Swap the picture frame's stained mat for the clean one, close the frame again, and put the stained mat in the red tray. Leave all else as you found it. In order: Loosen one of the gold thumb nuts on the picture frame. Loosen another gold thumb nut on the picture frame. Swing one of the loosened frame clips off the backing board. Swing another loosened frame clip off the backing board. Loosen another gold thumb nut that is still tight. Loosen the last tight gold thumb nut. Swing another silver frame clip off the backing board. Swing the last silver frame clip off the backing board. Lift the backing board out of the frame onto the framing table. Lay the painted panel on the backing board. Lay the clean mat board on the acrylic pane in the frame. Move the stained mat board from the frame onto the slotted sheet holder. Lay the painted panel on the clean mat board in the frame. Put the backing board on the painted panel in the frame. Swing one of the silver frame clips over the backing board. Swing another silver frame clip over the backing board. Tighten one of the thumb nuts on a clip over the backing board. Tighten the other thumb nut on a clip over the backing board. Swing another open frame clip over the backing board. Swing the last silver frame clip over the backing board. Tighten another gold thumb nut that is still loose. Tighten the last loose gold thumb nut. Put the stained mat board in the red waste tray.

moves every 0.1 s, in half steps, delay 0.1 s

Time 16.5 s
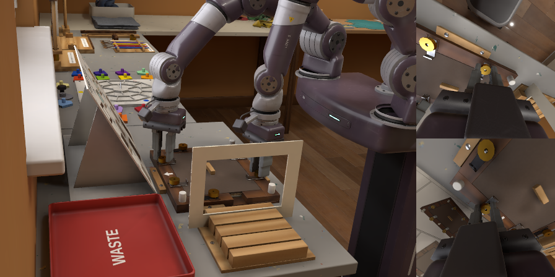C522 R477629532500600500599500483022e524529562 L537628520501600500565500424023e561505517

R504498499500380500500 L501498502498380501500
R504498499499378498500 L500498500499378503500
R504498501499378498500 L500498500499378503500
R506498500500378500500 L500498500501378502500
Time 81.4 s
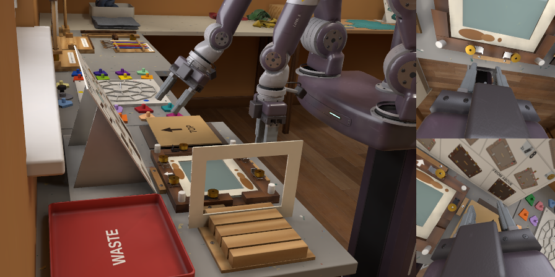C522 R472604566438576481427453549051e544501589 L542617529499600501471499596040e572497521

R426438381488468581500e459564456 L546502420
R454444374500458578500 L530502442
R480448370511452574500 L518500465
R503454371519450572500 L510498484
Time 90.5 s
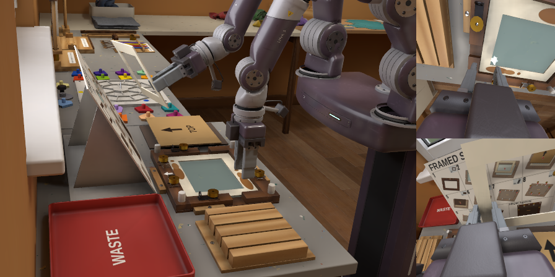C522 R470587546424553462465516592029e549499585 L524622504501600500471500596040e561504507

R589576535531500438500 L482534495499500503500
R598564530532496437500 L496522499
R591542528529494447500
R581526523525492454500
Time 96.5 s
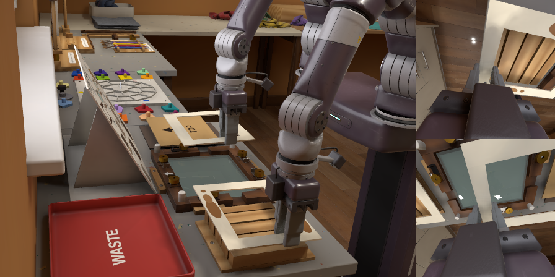C522 R517612523503600499471502596029e549504562 L542621435500600501471499596029e572510469

R514534414 L507532481
R512534425 L503520495
R509538449
R507536470 L503500503500500500514
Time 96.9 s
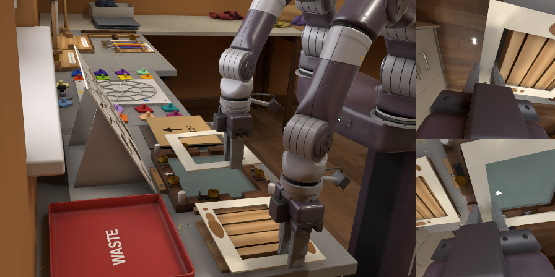C522 R520619505504600499471502596029e548515550 L543628431500600500471500596029e572515464

R505528488 L501498504
R501518497 L501496502
L501486502
L501474502
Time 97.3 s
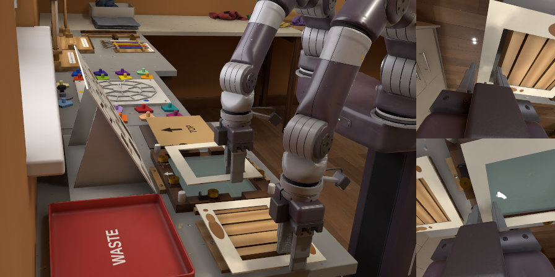C522 R520625502504600498471503596029e547520546 L543627431500600500471500596043e571516464

R501498504 L501464504
L501462502
L501474502
hold
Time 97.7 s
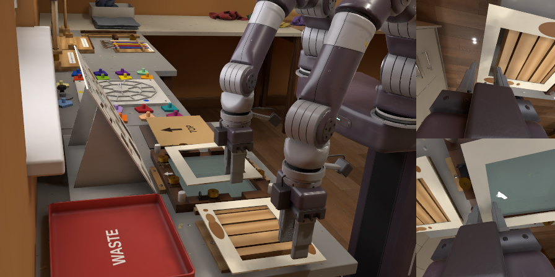C522 R520625503504600498471503596029e547520546 L543621431500600500471500596043e573512466

hold
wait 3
R501498504 L503496503
hold
hold
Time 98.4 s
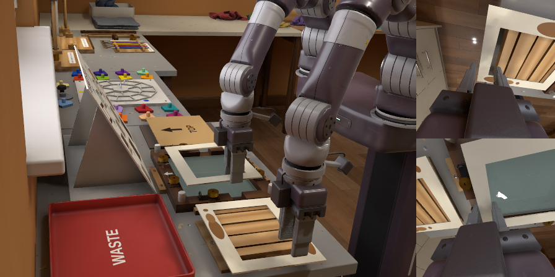C522 R520625503504600498471503596029e547520547 L543620431500600500471500596043e573511466

hold
R501498504
R503502503499502498500
R503504503
R503506501497502499500
R502508499497500499500
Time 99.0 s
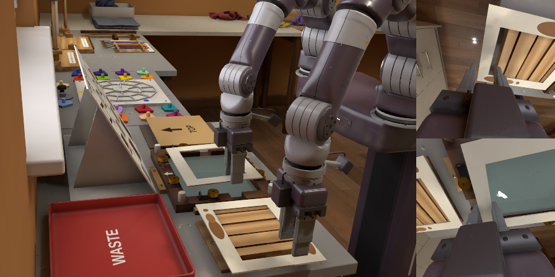C522 R521626503505600498471504596029e547521547 L543620431500600500471500596043e573511466

R502508499
R501508502
R501508502500502500500
R501508502
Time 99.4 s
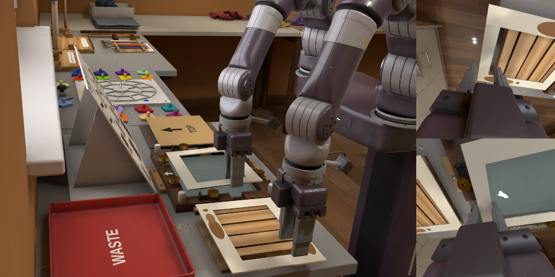C522 R521628503506600497471505596029e546522546 L543620431500600500471500596043e574511466

R501506504500500500500
R500504506500498500500
R499502509501496502500
R500506506499498504500
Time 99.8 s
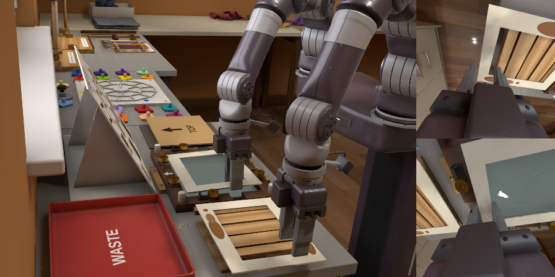C522 R521630503506600497472505596029e546523546 L543620431500600500471500596043e574511466

R501508504500500506500
R501510504500500506500
R501510504
R501510504501500504500
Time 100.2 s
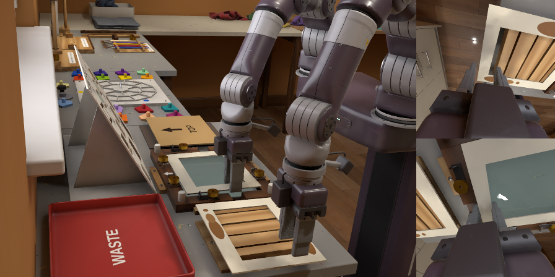C522 R520632503502600497471504596029e547524545 L543620431500600500471500596043e574511466

R501510504503500503500
R501510504505500503513
R501506504
hold
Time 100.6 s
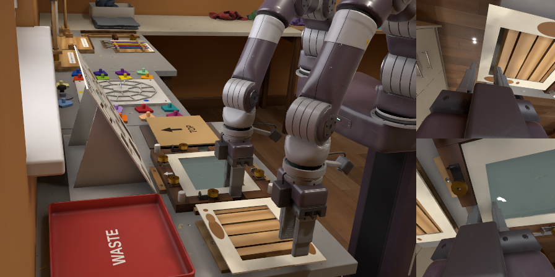C522 R520634503500600499471501596029e547526544 L543620431500600500471500596043e574511466

hold
hold
hold
L501498502
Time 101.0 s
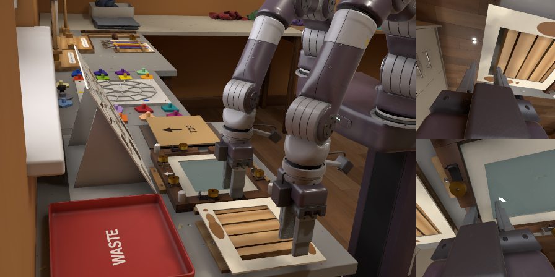C522 R520635503500600499471501596042e547526544 L543620431500600500471500596043e573511466

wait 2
R503476501500500500508 L493492525500500500508
R501454508 L485488553
R491440538 L475486588
R480440576 L469486615
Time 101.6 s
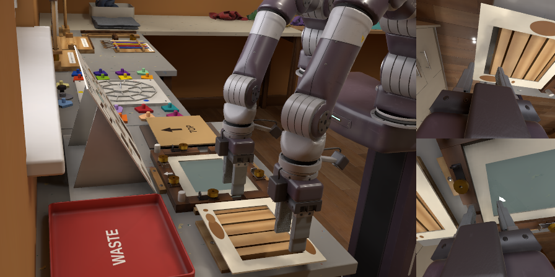C522 R520630503500600499471501596050e548523545 L541619436500600500471500596051e573509469

R471456601 L464490629501500502500
R467476613500500500500 L462494632503500501500
R466490618497500499500 L462498630507500502500
R468498617495500497500 L462500630509500503500
